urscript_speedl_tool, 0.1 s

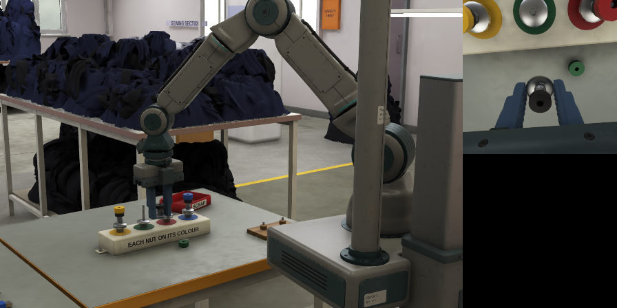R -170 455 1493, 1 100 0, 79 -1 61, 30. Base. Camera 1373, 0 21 98, 100 0 0

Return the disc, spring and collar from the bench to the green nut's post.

speedl(in_tool([0.108, 0.002, -0.067, 0.00, 0.00, 0.00]), a=5)
rq_move(207)
set_base([0.000, 0.000, 0.00])
